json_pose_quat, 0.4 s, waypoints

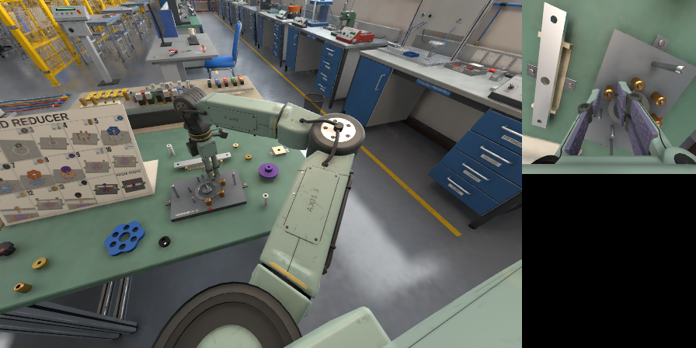R 727 -39 55, 0 0 -100, -96 -28 0, 27. Base. Camera 231 -30 521, 64 -26 -72, -38 -93 0
{"arm": {"position": [0.727, -0.039, 0.055], "rotation": [0.000, -0.800, 0.599, 0.000], "gripper": 0.027}, "base": [0.000, 0.000, 0.000]}

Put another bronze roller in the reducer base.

{"arm": {"position": [0.700, -0.085, 0.114], "rotation": [0.001, -0.800, 0.600, 0.000], "gripper": 0.037}}
